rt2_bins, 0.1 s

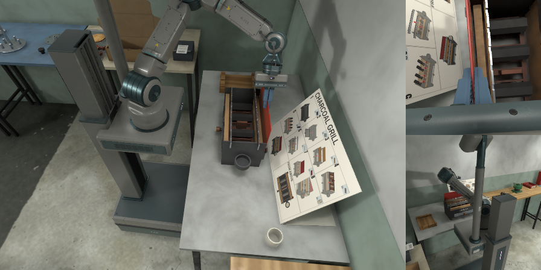R 530 25 211, 2 -43 -90, -100 -4 0, 3. Base. Camera 373 -680 857, -8 63 -77, 99 12 0

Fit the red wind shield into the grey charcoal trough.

0 127 128 124 128 128 128 255 128 128 128
